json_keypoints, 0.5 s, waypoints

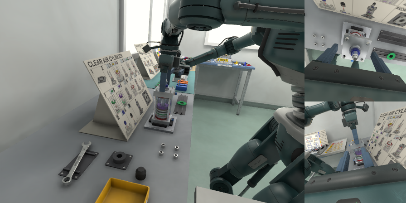R 424 -256 966, 12 99 -1, 99 -12 0, 34. L 449 -64 952, 1 0 -100, -5 -100 0, 94. Base. Camera 376 608 1143, 16 -92 -37, -98 -20 7
{"right": {"points": [409.8, -375.3, 967.3, 397.3, -253.0, 966.5, 450.9, -259.4, 966.4]}, "left": {"points": [447.2, -64.7, 1071.8, 445.9, -121.5, 951.6, 451.2, -7.2, 952.0]}, "base": [0.0, 0.0, 0.000]}

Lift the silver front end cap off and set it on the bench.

{"right": {"points": [409.8, -375.3, 967.3, 397.3, -253.0, 966.6, 450.8, -259.4, 966.5]}, "left": {"points": [446.8, -64.6, 1047.7, 445.5, -121.5, 927.6, 451.2, -7.2, 927.9]}, "base": [0.0, -0.1, 0.000]}
